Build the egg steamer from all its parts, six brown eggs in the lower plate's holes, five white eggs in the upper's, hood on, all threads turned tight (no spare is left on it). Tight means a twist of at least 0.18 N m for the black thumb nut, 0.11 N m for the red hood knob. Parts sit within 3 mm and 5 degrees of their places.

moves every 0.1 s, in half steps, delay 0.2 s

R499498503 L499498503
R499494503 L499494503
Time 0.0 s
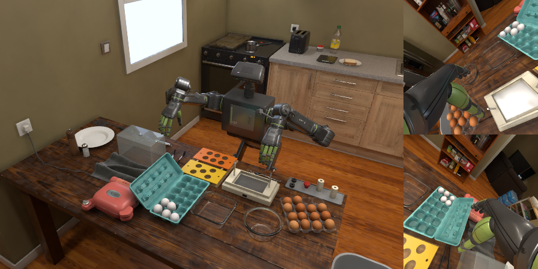C532 R466704592500600500448500414096t515488623i521606624m504606625r487607622l472604602e461698673 L578719558500600500551500586096t515512623i521394624m504394625r487393622l472396602e654712590

R501484502e500488500 L499484503e500488500
R501472504e500474500 L501470504e500472500
R501460504e500464500 L501460504e500462500
R499452504e502456499 L499452504e497458499
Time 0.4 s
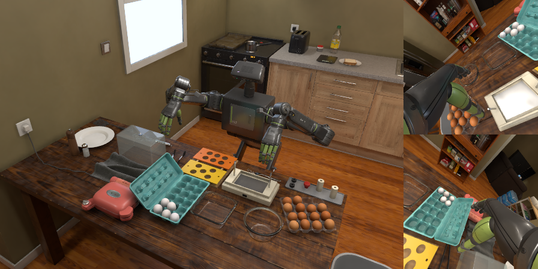C532 R466700592500600500448500414096t515488623i521606624m504606625r487607622l472604602e461695673 L578716558500600500551500586096t515512623i521394624m504394625r487393622l472396602e654709590

R499448503e504452499 L499446503e495454498
R499454503e502456499 L499452503e497458499
R499458503e499460498 L501458502e500460500
R499454503e499458498 L501456502e500458500
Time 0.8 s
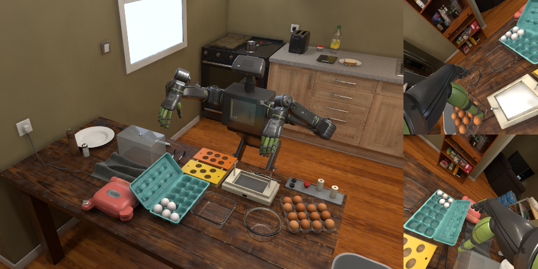C532 R466690592499600500448500414096t515488623i521606624m504606625r487607622l472604602e461685673 L578706558500600500551500586096t515512623i521394624m504394625r487393622l472396602e653699590

R499450504e502454499 L499450503e498454501
R501456504e502458499 L499454503e497458499
R499464504e500464500 L499462504e500464500
R499466503e497468499 L499464504e500466500
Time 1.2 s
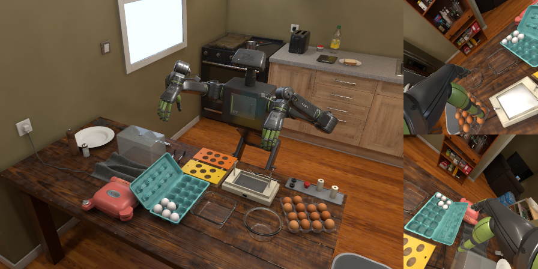C532 R466681592499600500448500414096t515488623i521606624m504606625r487607622l472604602e461676673 L578696558500600500551500586096t515512623i521394624m504394625r487393622l472396602e653690590

R499458503e499462498 L501458502e500460500
R501452502e502456499 L501452502e500456500
R501456504e500458500 L499456504e500458500
R499460504e498462501 L499460504e500460500
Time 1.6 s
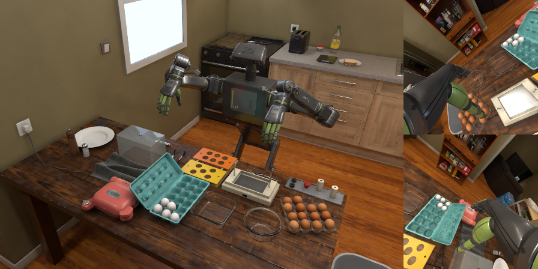C532 R466672592500600500448500414096t515488623i521606624m504606625r487607622l472604602e461668673 L578688558500600500551500586096t515512623i521394624m504394625r487393622l472396602e653681590

R498466505e496464501 L499464503e503462501
R499478504e496476501 L499478503e503474501
L499490504
R501496502 L501496504
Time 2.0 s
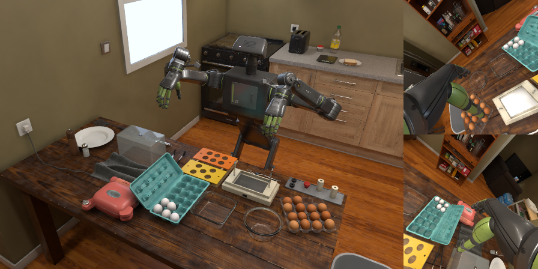C532 R466666592499600501448500414096t515488623i521606624m504606625r487607622l472604602e460660673 L578681558500600500551500586096t515512623i521394624m504394625r487393622l472396602e654674590

hold
hold
hold
hold
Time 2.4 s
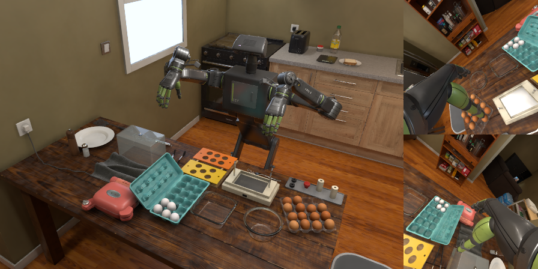C532 R466665592499600500448500414096t515488623i521606624m504606625r487607622l472604602e461660673 L578681558500600500551500586096t515512623i521394624m504394625r487393622l472396602e654674590

Lr500503501
Li501500500m501500500r500525500l501510505
Li502500500m502500500r501555484l504540505
Lr502560458l507563484
Li502500500r502540445l506553458
Lr501514460l503526456
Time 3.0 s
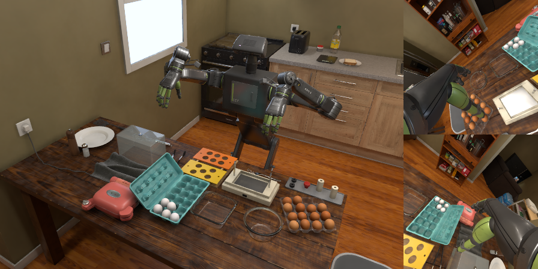C532 R466665592499600500448500414096t515488623i521606624m504606625r487607622l472604602e461660673 L578681558500600500551500586096t515512623i523395624m506394625r488446607l476435607e654674590

Lr501502483l501504471
Lr501500496
L499494503t500494501i500509501m500507500l500500495
L499482503t500488501i500515501m500512500r500500499
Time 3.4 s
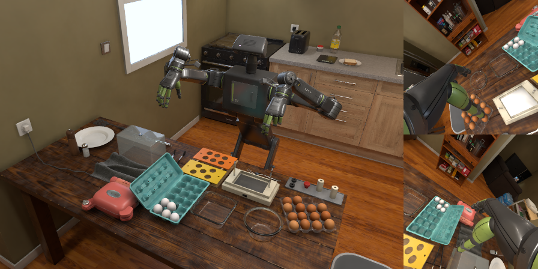C532 R466665592499600500448500414096t515488623i521606624m504606625r487607622l472604602e461660673 L578681558500600500551500586096t515512623i524395624m506394625r490460567l479461562e654674590

L498476507500504500500t500487501i500514501m500512500
L489490518500516500500t500487500i500511500m500512500
L483512529498528501500t500488500i500511500m500512500
L480528534498534501500t500487500i500511500m500512500
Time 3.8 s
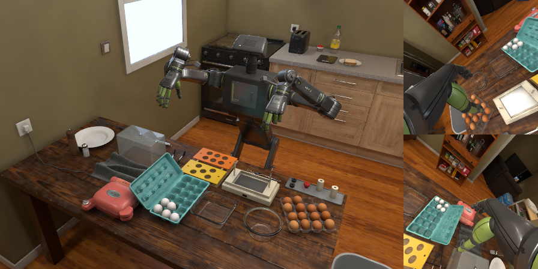C532 R466665592499600500448500414096t515488623i521606624m504606625r487607622l472604602e461660673 L577678559500600500555500583074t515498624i524411626m506407625r490460566l478461560e653673590

L479534537500536500500t500487500i500511500m500512500
L477538538501538502500t500489500i500512500m500512500
L477538538501538502500t500490500i500507500m500512500
L477538538500536500500t500492500i500506500m500505500
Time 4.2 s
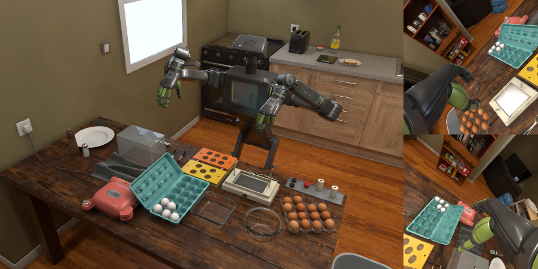C532 R466665592499600500448500414096t515488623i521606624m504606625r487607622l472604602e461660673 L573686566499600500575501566045t515483624i524424626m506422625r490460566l478461560e656677591

L477538538500536500500t500498500i500503500m500505500
L477538538501538502500t500497500
L477538538501538502500t500497499i500503499m500503499
L477538538500538500500t501489497i499507498m500506498r500499498l501499498e502512499
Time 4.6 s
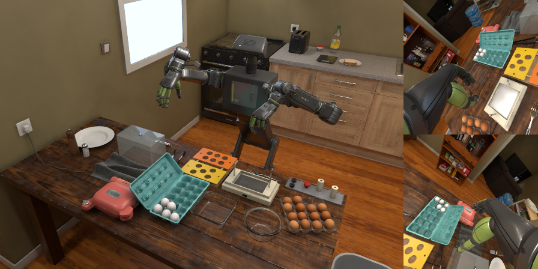C532 R466665592500600500448500414096t515488623i521606624m504606625r487607622l472604602e461660673 L568694574499600500591501543032t515477624i524430626m506430625r490460566l478461560e657681591

L477538538500536500500t500497499i500502499m500502499r500500499l501500500e497512497
L477536538501536502500t500493499i500503499m500504499r500500498l501499498
L477538538501538502500t499505502i500496501m501497501r500500501l500500501
L477538538501538502500i500497501
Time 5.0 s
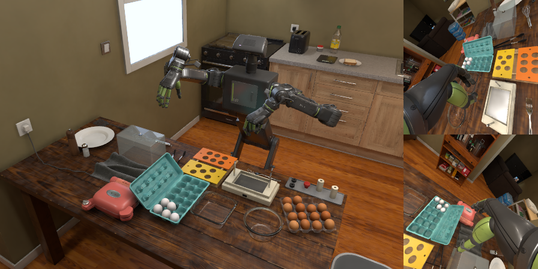C532 R466665592499600500448500414096t515488623i521606624m504606625r487607622l472604602e461660673 L563703581499600500599501516021t516471623i523434624m506434624r490460565l479461559e656685590

L477538538500536500500
L479538537500536500500
L477538538500538500500
L476538536501538502500
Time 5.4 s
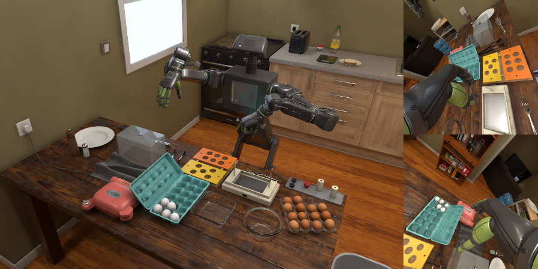C532 R466665592499600500448500414096t515488623i521606624m504606625r487607622l472604602e461660673 L558712589498600501599502488028t515475624i523432625m507431625r490460566l479461559e652689588

L477538538501538502500
L479538537500536500500
L479538537500536500500
L477538538501538502500
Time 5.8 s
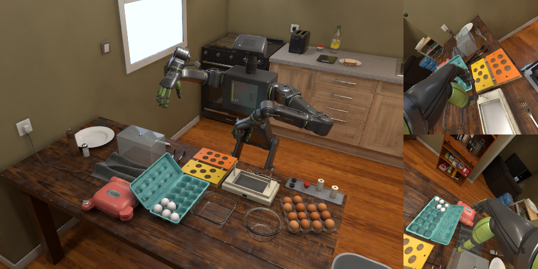C532 R466665592499600500448500414096t515488623i521606624m504606625r487607622l472604602e461660673 L552722597498600502590502457028t515475624i523432625m507431625r490460566l479461559e646694586

L476538536501538502500
L476538536500536500500e459520491
L479538537500536500500e455518492
L479538537500538500500e451522494
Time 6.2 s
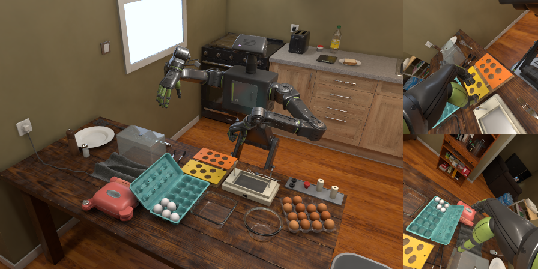C532 R466665592499600500448500414096t515488623i521606624m504606625r487607622l472604602e461660673 L547731605498600503575503434028t515475624i523432625m507431625r490460566l479461559e637700584

L479538537500538500500
L476536536501536502500
L477538538501536502500
L479538537500536500500
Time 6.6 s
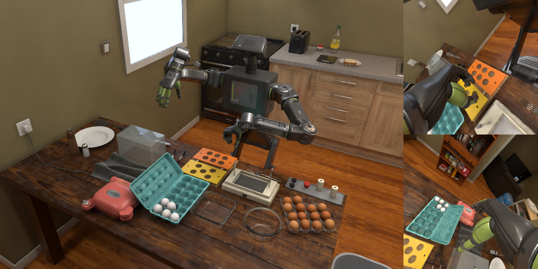C532 R466665592500600500448500414096t515488623i521606624m504606625r487607622l472604602e461660673 L542738611499600503556503417028t515475624i523432625m507431625r490460566l479461559e626705583

L478538535500536500500
L478538535500538500500
L479538537501538502500
L479538537501536502500
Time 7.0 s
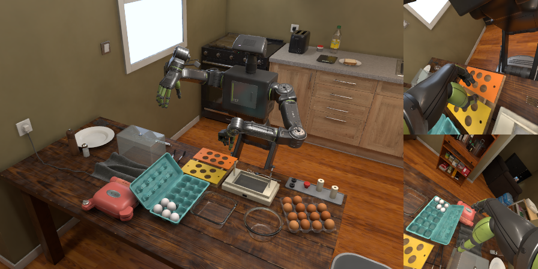C532 R466665592499600500448500414096t515488623i521606624m504606625r487607622l472604602e461660673 L537747619500600504531504405028t515475624i523432625m507431625r490460566l479461559e614710584

L479538537500536500500
L478538535500538500500
L478538535501538502500e439510519
L478538535501536502500
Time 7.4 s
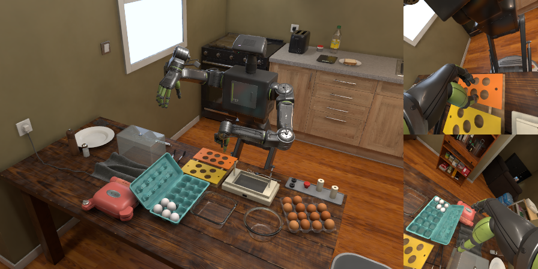C532 R466665592499600500448500414096t515488623i521606624m504606625r487607622l472604602e461660673 L532756626501600504503504400028t515475624i523432625m507431625r490460566l479461559e601715587

L478536535500536500500
L479538537500538500500
L481536536499536503500
L480538534501536502500
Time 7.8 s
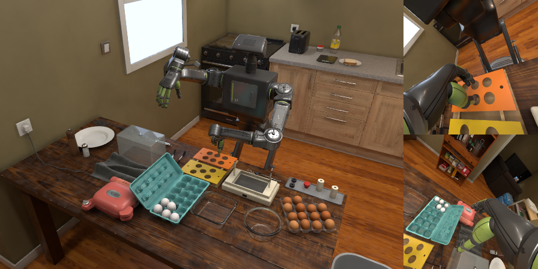C532 R466665592500600500448500414096t515488623i521606624m504606625r487607622l472604602e460660674 L526766635502600505472505404028t515475624i523432625m507431625r490460566l479461559e588717593

L481536532500534500500
L487528524500524500500
L494520515500512500500
L499510504501504502500
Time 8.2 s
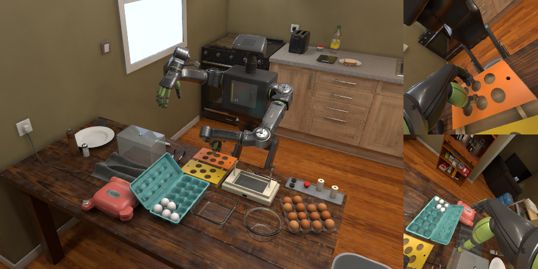C532 R466665593500600500448500414096t515488623i521606624m504606625r487607622l472604602e460660673 L523773640503600504453505412028t515475624i523432625m507431625r490460566l479461559e577720600

hold
hold
hold
hold
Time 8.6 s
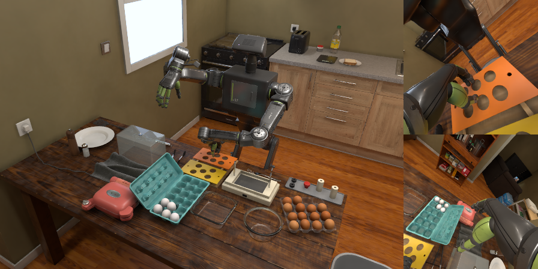C532 R466665592500600500448500414096t515488623i521606624m504606625r487607622l472604602e461660673 L522774641502600505451505413028t515475624i523432625m507431625r490460566l479461559e577721601

hold
L505496502
hold
hold
L502498499
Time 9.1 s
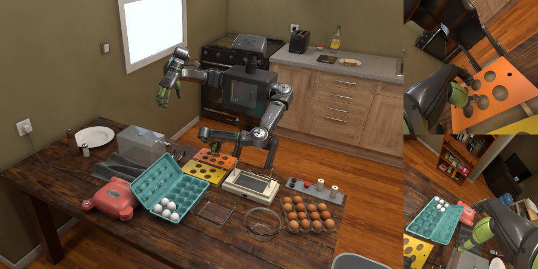C532 R466665593500600500448500414096t515488623i521606624m504606625r487607622l472604602e460660673 L523774641502600505451505413028t515475624i523432625m507431625r490460566l479461559e577721601

L501504497
L500510494497502499500
L502520493
L502526493498500501500
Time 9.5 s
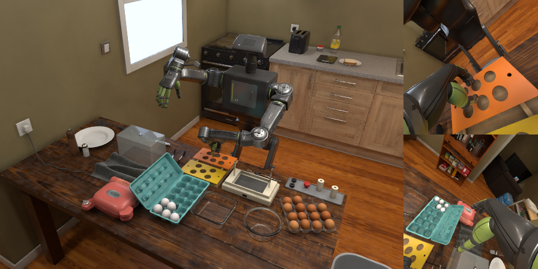C532 R466665592500600500448500414096t515488623i521606624m504606625r487607622l472604602e460660673 L522775640503600504451505413028t515475624i523432625m507431625r490460566l479461559e577721601

L501524497
L502516499
hold
L503500501
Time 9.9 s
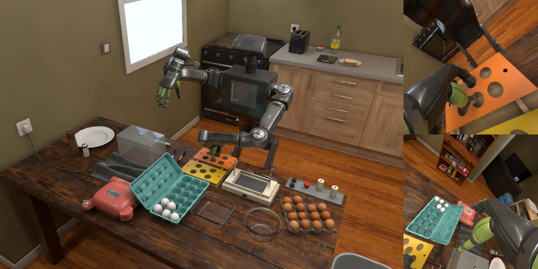C532 R466665592500600500448500414096t515488623i521606624m504606625r487607622l472604602e460660673 L522780639503600503451504413028t515475624i523432625m507431625r490460566l479461559e577723602

hold
hold
Lt500494500i500504500m500504500
hold
Lt500494500i500505500m500504500
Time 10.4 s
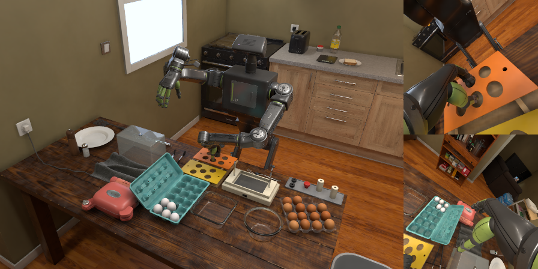C532 R466665592500600500448500414096t515488623i521606624m504606625r487607622l472604602e460660673 L522781639502600503451504413027t515474625i523432625m507432625r490460566l479461559e577723602

Lt500495500i500505500m500504500
Lt500495500i500505500m500504500
Lt500500499i500501500m500505500
Lt501495498i500502499m499501499
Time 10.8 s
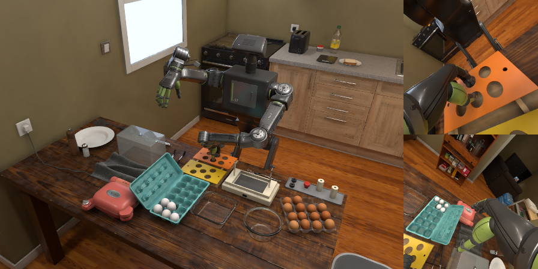C532 R466665593500600500448500414096t515488623i521606624m504606625r487607622l472604602e460660673 L522781639502600503451504413016t515469625i524438626m507437625r490460566l479461559e577723602

Lt501487496i499505498m499504498r500500498l500500498
Lt502481494i499508497m499506497r500500497
Lt501485496i499506498m500505498l501500497
Lt501487496m500506498r500500497
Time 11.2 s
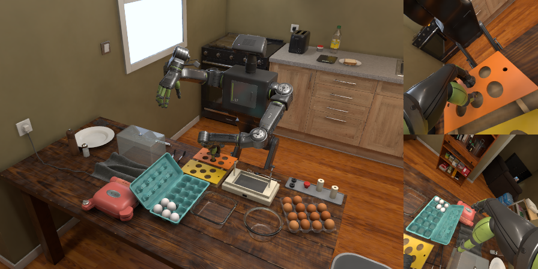C532 R466665592500600500448500414096t515488623i521606624m504606625r487607622l472604602e460660673 L522781639502600503451504413014t515467624i523438625m506437625r490460564l478461558e577723602

Li499506498r500500497l501499498
Ll501499498
Lt501486495i499507498m499506497r500500497l500500498
Lm499507497l500500498
L503490501t502485495r500499497l500500498
L503478501l500499498
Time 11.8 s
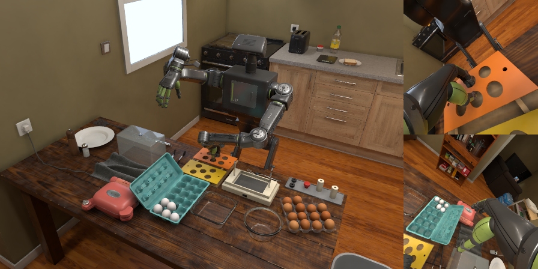C532 R466665592500600500448500414096t515488623i521606624m504606625r487607622l472604602e460660673 L522781639502600503451504413013t515466624i523438625m507437625r490460560l479460554e577723602

L502456499r500499498l500499498e497478486
L502434499e498468482
L503420501t501484495i499508498m499508497r499499499l500499499e496464482
L503414501t501482494i499509497m499509496r499499499l500499499
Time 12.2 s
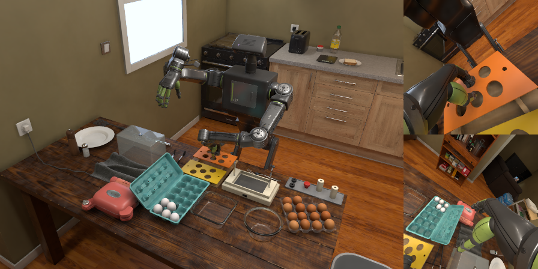C532 R466666592500600500448500415096t515488623i521606624m504606625r487607622l472604602e461660673 L522774639502600503451504413013t515466624i523438625m506437625r490459557l479459552e577719600

L504414499
L504414499500498500500r500499499e497458484
L508416493500490500500e506442475
L514418485500478500500e522442467
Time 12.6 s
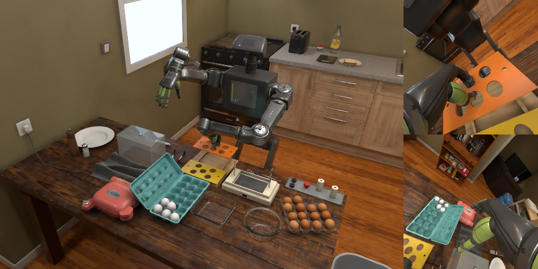C532 R466665592500600500448500414096t515488623i521606624m504606625r487607622l472604602e461660673 L522756639502600503451504413013t514466624i523439625m506437625r490458556l478458551e576711596

L518432479500470500500e538464468
L521452476502464499500e547484471
L523472475502462499500e552494473
L522484473500462500500e555494475
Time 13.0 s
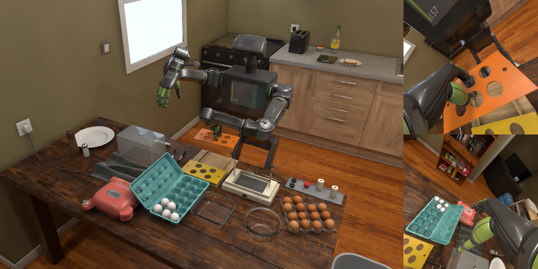C532 R466665592500600500448500414096t515488623i521606624m504606625r487607622l472604602e460660673 L525741636501600503467504406013t514466624i523439625m506437625r490457556l478458551e584702589

L521490474500462500500e557508480
L521494474500462500500e556514485
L521498476500462500500
L523498475500462500500
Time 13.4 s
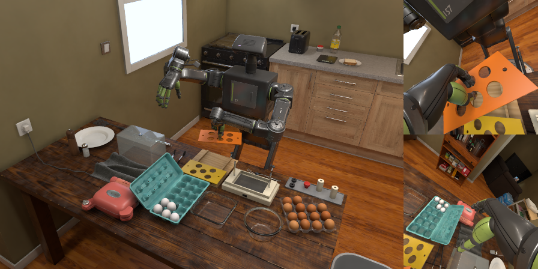C532 R466665592500600500448500414096t515488623i521606624m504606625r487607622l472604602e460660673 L529738630500600504495504400013t514466624i523439625m506437625r490457556l478458551e596703585

L522496473500462500500
L521496474500462500500
L521498476500462500500
L521498476500462500500
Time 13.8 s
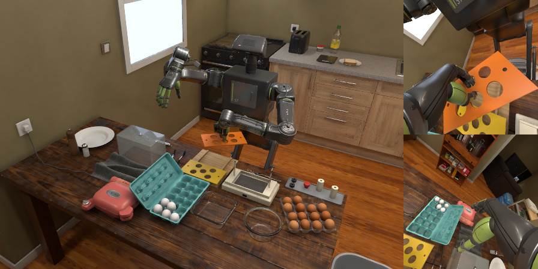C532 R466665592500600500448500414096t515488623i521606624m504606625r487607622l472604602e460660673 L533738624499600504524504403013t514466624i523439625m506437625r490457556l478458551e609704583

L519498474500462500500
L519498474500464500500
L521498476500462500500
L521496476500462500500e554488503
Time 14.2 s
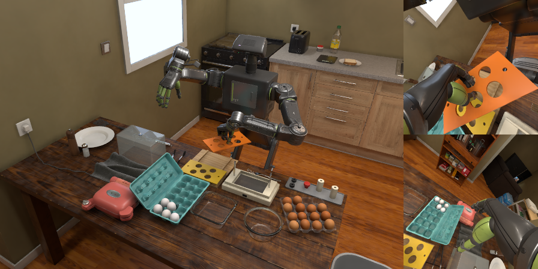C532 R466665592500600500448500414096t515488623i521606624m504606625r487607622l472604602e461660673 L537738618498600504551504414013t514466624i523439625m506437625r490457556l478458551e621704582

L521496476500462500500
L519498474498462501500
L519498474500462500500
L519496476500462500500
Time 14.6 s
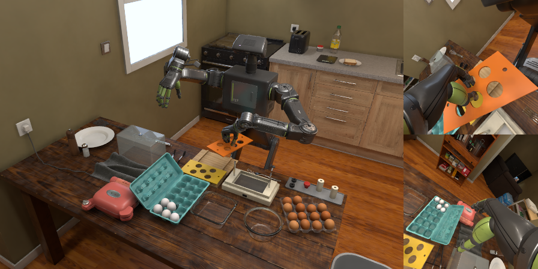C532 R466665592500600500448500414096t515488623i521606624m504606625r487607622l472604602e461660673 L542738612497600503573504432013t514466624i523439625m506437625r490457556l478458551e633702583

L519496476500462500500
L519498476500464500500
L519498476500464500500
L519496476500462500500
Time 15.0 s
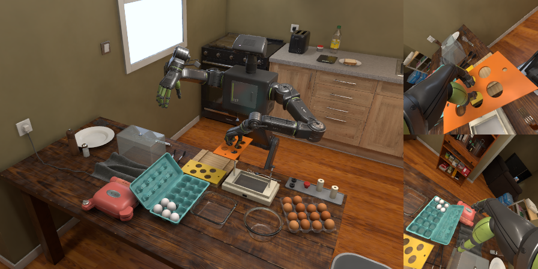C532 R466665592500600500448500414096t515488623i521606624m504606625r487607622l472604602e461660673 L546738606496600502591504458013t514466624i523439625m506437625r490457556l478458551e643700586

L519496476497462499500
L519498474497462499500
L519498474500462500500
L519496476500462500500
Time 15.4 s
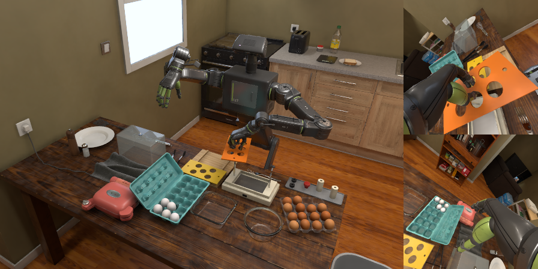C532 R466665592500600500448500414096t515488623i521606624m504606625r487607622l472604602e461660673 L550738601496600501598504482013t514466624i523439625m506437625r490457556l478458551e651698589

L519496476500462500500
L519498476500462500500
L519498476500462500500e518490509
L519496474500462500500
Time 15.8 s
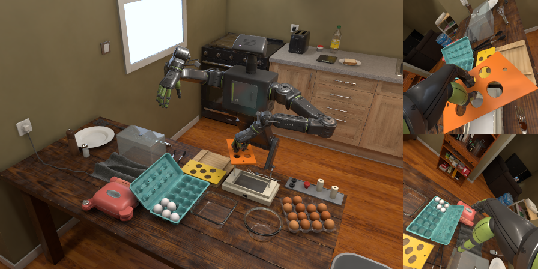C532 R466665592500600500448500414096t515488623i521606624m504606625r487607622l472604602e461660673 L554738595496600500599504511013t514466624i523439625m506437625r490457556l478458551e656697591

L519496474499462498500
L517496477499462498500
L517498477500462500500t500482494
L519498476500462500500
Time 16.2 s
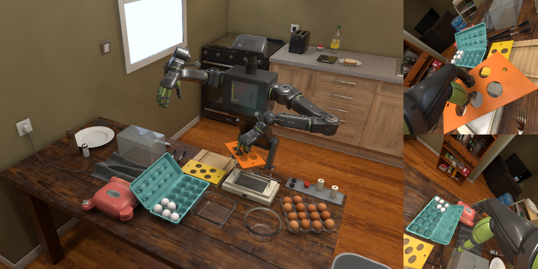C532 R466665592499600500448500414096t515488623i521606624m504606625r487607622l472604602e461660673 L559738589497600499592504539013t514466624i523439625m506437625r490457556l478458551e659696593

L519498476498462501500
L519496476498462501500
L519496476499462498500
L517496475499462498500
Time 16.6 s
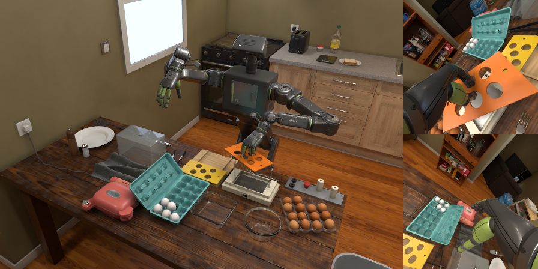C532 R466665592499600500448500414096t515488623i521606624m504606625r487607622l472604602e461660673 L563738583496600498577504563013t513466624i523439625m506437625r490457556l478458551e660697594

L515506476500464500500
L516524478500466500500
L514534485500474500500
L506532494500486500500
